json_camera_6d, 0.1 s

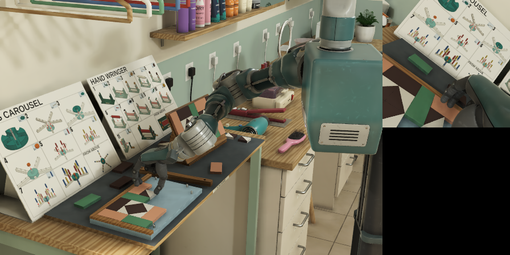R -121 160 1518, -23 88 43, -87 -38 32, 44, tips 15 17 125, 24 75 125, 6 75 126, -10 41 66, -22 39 59. Base. Camera 1609, 1 -94 -34
{"arm": {"position": [-0.121, 0.160, 1.518], "rotation": [-0.443, 0.297, -0.846, -0.867, -0.381, 0.320], "gripper": 0.044, "thumb": [0.015, 0.017, 0.125], "index": [0.024, 0.075, 0.125], "middle": [0.006, 0.075, 0.126], "ring": [-0.010, 0.041, 0.066], "little": [-0.022, 0.039, 0.059]}, "base": [0.000, 0.000, 0.000]}

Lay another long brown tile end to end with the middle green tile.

{"arm": {"position": [-0.144, 0.135, 1.538], "rotation": [-0.459, 0.301, -0.836, -0.872, -0.332, 0.360], "gripper": 0.048, "thumb": [0.015, 0.015, 0.125], "index": [0.024, 0.078, 0.125], "middle": [0.006, 0.078, 0.126], "ring": [-0.010, 0.041, 0.065], "little": [-0.021, 0.039, 0.059]}, "base": [0.000, 0.000, 0.000]}
